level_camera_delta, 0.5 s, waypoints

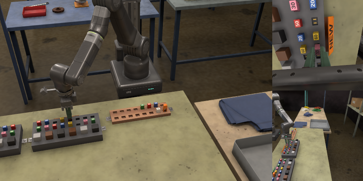R -304 899 1021, 0 100 1, -22 -1 97, 12. Base. Camera 971, 0 60 80, 100 0 0

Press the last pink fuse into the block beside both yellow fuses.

R500518500500500500488 B500500500
